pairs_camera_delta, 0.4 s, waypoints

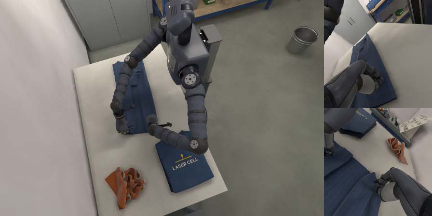R -249 150 1375, 2 37 93, 22 90 -37, 0, tips 14 51 119, 18 59 126, 3 57 124, -13 52 121, -28 54 109. L -54 105 1371, 2 37 93, 23 90 -37, 0, tips 13 -45 122, 22 -50 125, 3 -51 125, -13 -51 122, -28 -53 109. Base. Camera 2113, -4 -43 -90

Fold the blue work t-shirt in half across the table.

R: position x=-1 y=+1 z=+4 rotation rx=+0.3 ry=+0.0 rz=+0.0 thumb thumb_x=+6 thumb_y=+20 thumb_z=-12 index index_x=+1 index_y=-22 index_z=-10 middle middle_x=+1 middle_y=-9 middle_z=-4 ring ring_x=+0 ring_y=+0 ring_z=+0 little little_x=+0 little_y=+1 little_z=+0 | L: position x=+0 y=+1 z=-1 rotation rx=+0.0 ry=+0.0 rz=+0.0 thumb thumb_x=+2 thumb_y=+0 thumb_z=+1 index index_x=+1 index_y=+0 index_z=+0 middle middle_x=+0 middle_y=+0 middle_z=+0 ring ring_x=+0 ring_y=+0 ring_z=+0 little little_x=+0 little_y=+0 little_z=+0 | base forward=+1 left=+0 turn_left=+0.0
